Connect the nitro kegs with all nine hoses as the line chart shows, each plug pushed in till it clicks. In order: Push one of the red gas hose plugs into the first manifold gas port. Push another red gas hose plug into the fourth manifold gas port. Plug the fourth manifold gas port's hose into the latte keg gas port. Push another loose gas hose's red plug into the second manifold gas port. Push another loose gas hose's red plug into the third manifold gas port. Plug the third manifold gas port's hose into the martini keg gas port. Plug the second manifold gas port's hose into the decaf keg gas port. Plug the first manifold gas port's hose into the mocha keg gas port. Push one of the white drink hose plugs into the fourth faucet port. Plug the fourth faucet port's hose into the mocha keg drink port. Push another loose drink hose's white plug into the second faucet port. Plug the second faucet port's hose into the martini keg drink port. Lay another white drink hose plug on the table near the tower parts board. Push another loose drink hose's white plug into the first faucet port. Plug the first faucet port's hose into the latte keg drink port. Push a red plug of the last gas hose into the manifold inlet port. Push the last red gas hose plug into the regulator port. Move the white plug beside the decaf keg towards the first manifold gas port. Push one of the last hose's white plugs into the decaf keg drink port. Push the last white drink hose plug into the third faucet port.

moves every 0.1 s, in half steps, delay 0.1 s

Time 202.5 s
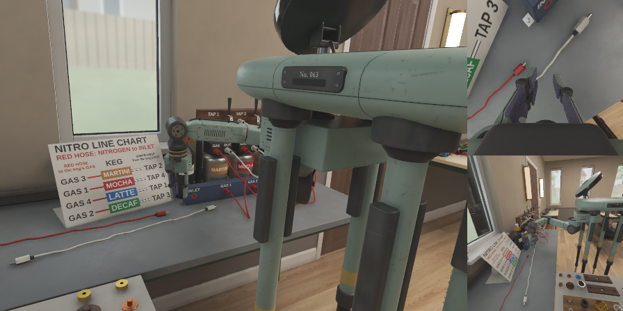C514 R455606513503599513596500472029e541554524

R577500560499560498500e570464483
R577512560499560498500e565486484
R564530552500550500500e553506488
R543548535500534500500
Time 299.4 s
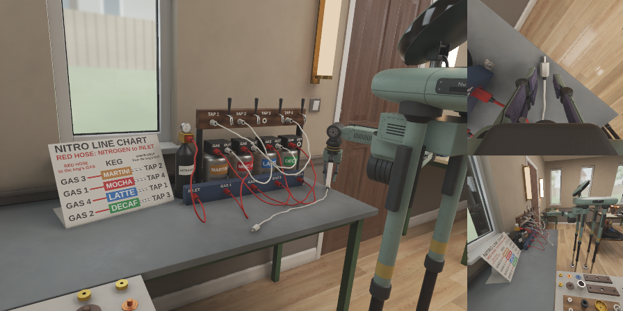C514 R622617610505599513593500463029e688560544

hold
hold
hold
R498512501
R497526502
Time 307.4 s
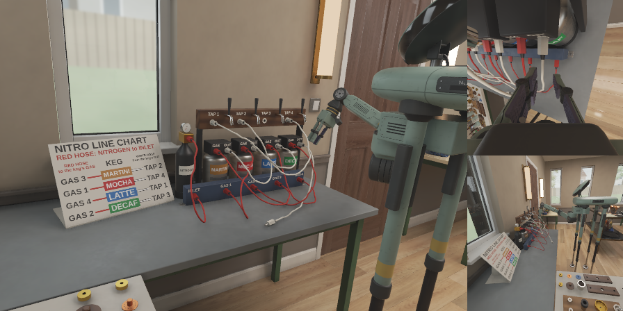C514 R601571616456589491577542548029e675554554

R523506373513456480500e560466440
R517510371507448490500e553470441
R511514367504444492500e547482446
R507514371504444495500e538502457
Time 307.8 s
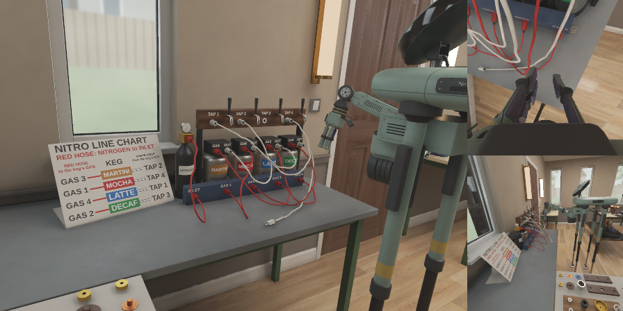C514 R608572589474596494565522573029e689547541

R503516369505442496500e534488452
R491520370505440496500e527490463
R475522372505440496500e510500487
R458528382506442498500e490514517
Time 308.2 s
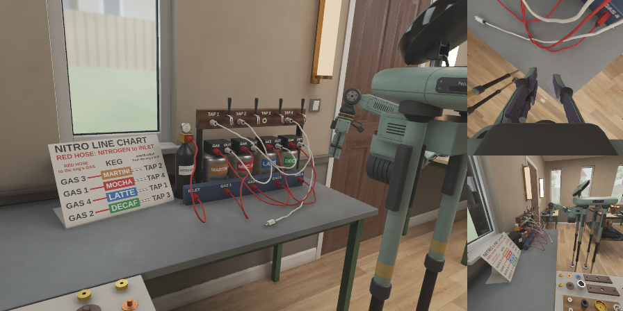C514 R608575562481598490530515594029e697545531

R440532392507446500500e471512541
R422538401506448501500e449500562
R411540414503452500500e427486576
R401540426504456502500e404480586
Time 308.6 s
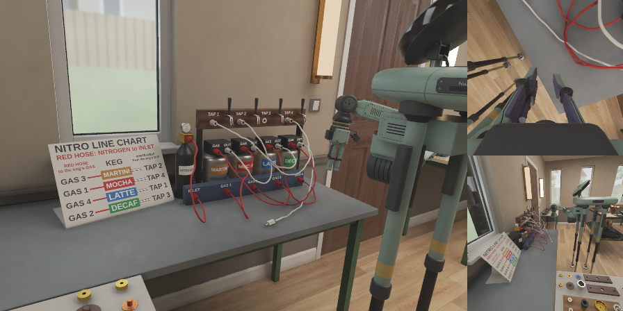C514 R596582538487599490491509599029e691546538

R394540437504460502500e377494596
R390540445504462502500
R385542448504464505500
R383542450504466505500
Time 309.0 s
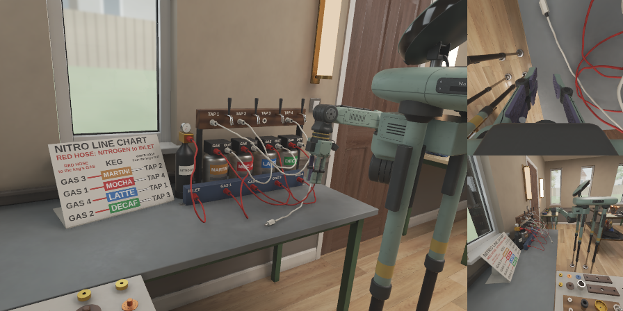C514 R574591524490599490461506592029e666542557

R385544448504466505500e348494543
R393550452504468505500e361500528
R407558459504470505500e377512516
R433566470502478506500
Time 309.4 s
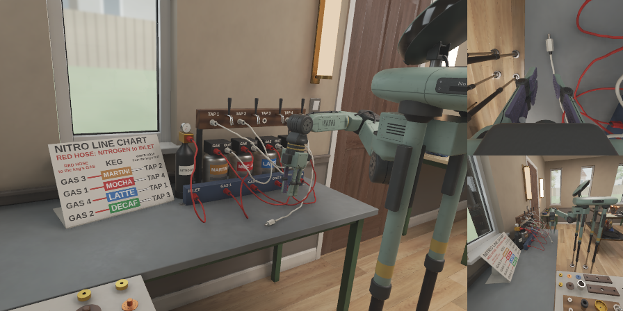C514 R551601514491599491440502580029e634541567

R457568482501488504500
R478554491
R492538496
R499522498
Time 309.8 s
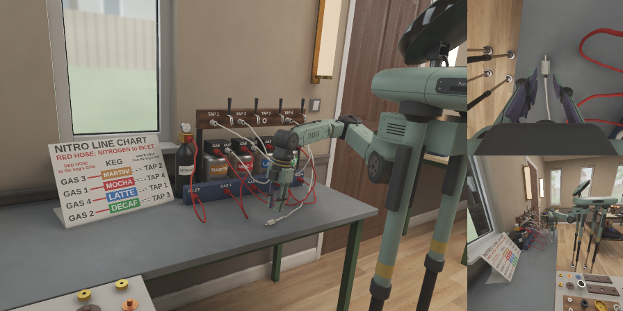C514 R541614509490599490432500573029e620547568

hold
R500502500
R500502500500498500500
hold
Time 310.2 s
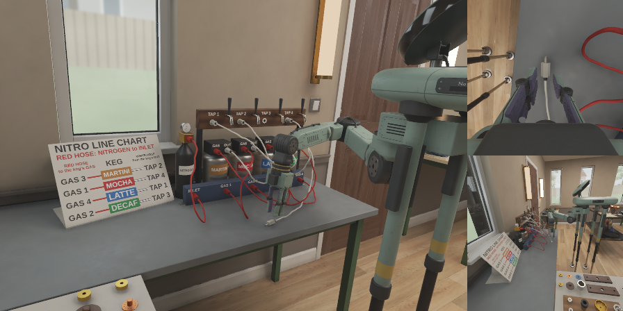C514 R541617509490599490432500573029e619549569

hold
R500512500
R500524500e498504501
R500538500
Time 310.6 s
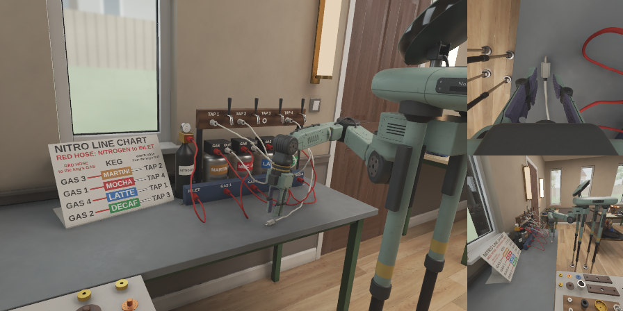C514 R541619509490599490431500572029e619550569

R500542500
R500536500
R500522500
R500510500
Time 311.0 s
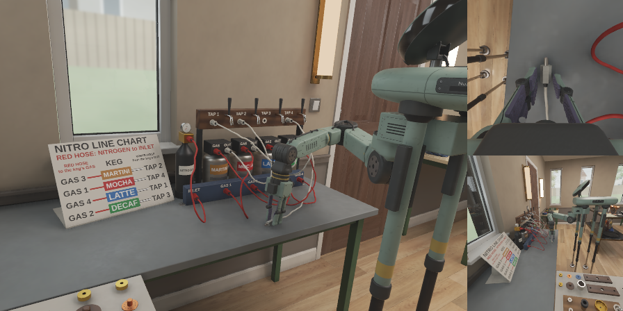C514 R541627509490599490431500572029e618553569

hold
hold
R500504500500500500471
hold
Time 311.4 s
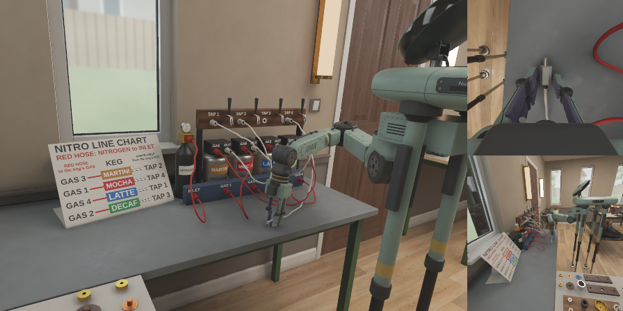C514 R541628509490599490431500572029e618554569

hold
hold
hold
hold
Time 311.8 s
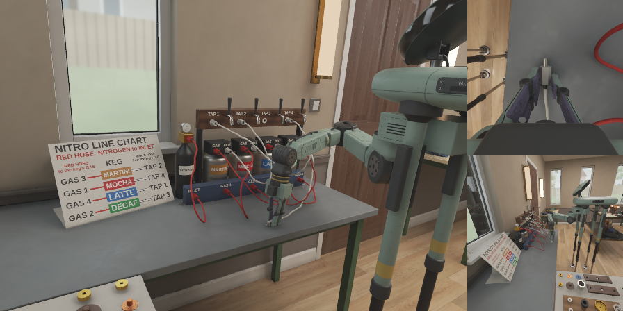C514 R541628509490599490431501572020e618554569

hold
hold
R500494503
R502478503501502502500
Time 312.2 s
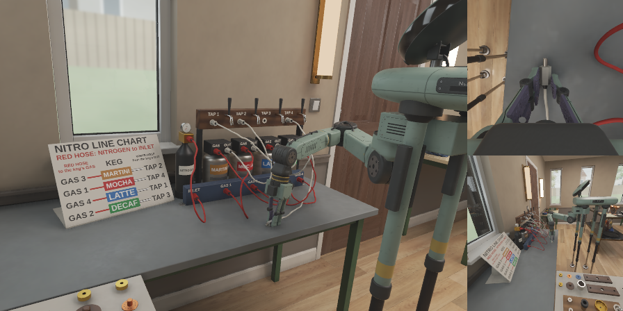C514 R541628509490599490431500572019e618554569

R521460512500506500500
R552450526500510500500e578470497
R581456542499516498500e614472490
R601472552498520497500e641482478
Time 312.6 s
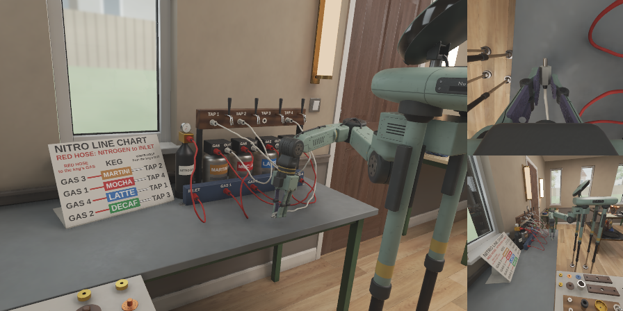C514 R548619513489599491435499576019e626550569

R608480555494522492500e651494468
R613478558489526488500e646498452
R604464560489530488500
R586442559496534495500
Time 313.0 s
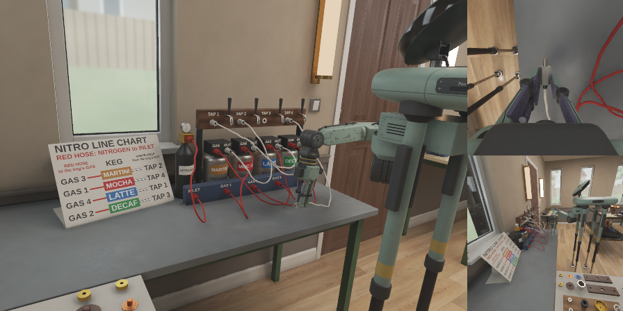C514 R571614525492599487450507586019e659548562

R563416558506540501500
R535396551514542505500e565446440
R510386544514544505500e530430453
R496382538507544502500e502428469
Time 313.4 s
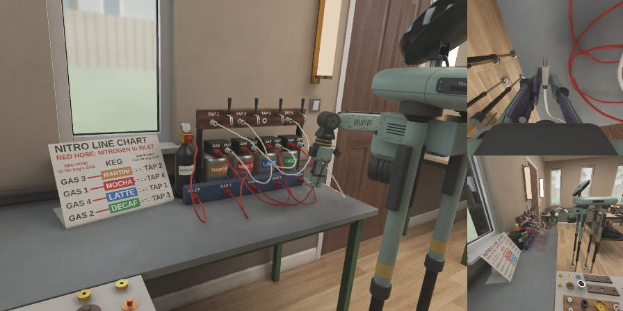C514 R583594537487599496478501597019e680542548

R486380538501544502500e484438485
R480380540500544500500e469458505
R473386547500544500500e455464516
R465396561500544500500e443466524
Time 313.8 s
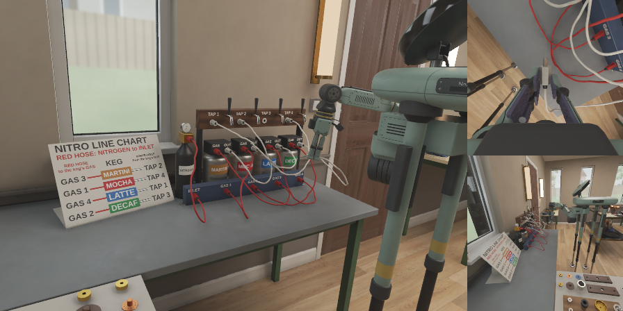C514 R580569545486599502510500599019e678529544

R453406574500544500500e433464527
R446422585500544500500e423474534
R437436594501542502500e419470528
R434448599503540500500e413476527
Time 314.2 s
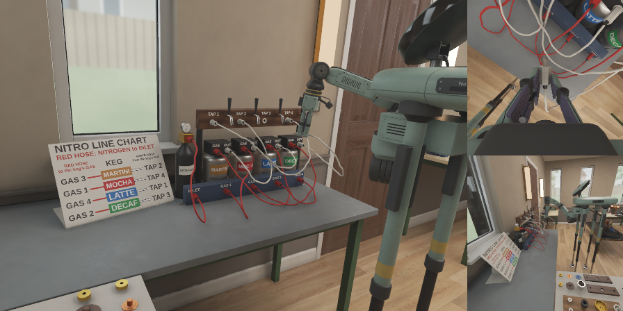C514 R570550562487599505542501591019e664522550

R434460599503540500500e408488531
R432472600504544502500
R437494596504548502500
R444516589503552500500e424506519
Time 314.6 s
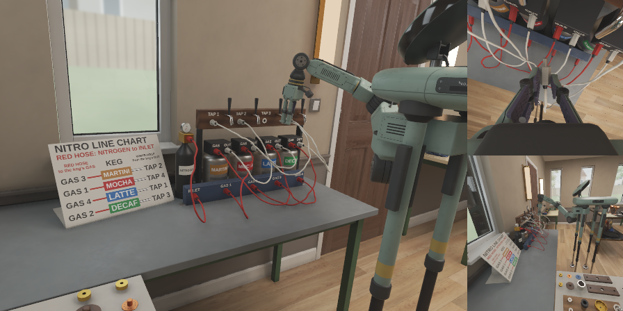C514 R556543583489599509568501574019e646518555

R451526578503546500500e431522524
R457524569503532500500
R466514555503516500500
R476506535503506500500
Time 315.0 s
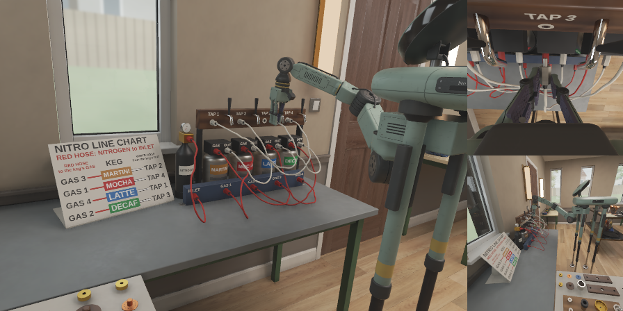C514 R547547599493599512586500552019e630521559

R485502521
R490500513
hold
R497500502
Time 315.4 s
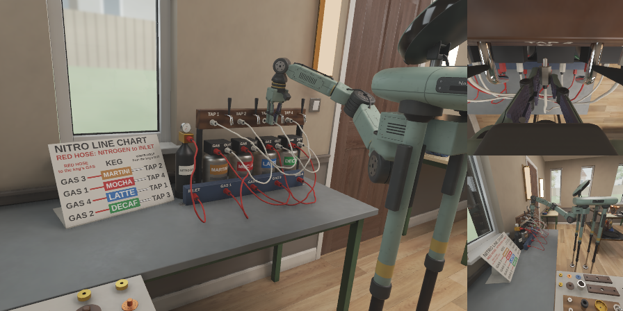C514 R544547603492599513586500551019e625522560

R498500501
R498500501
hold
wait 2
R498500507
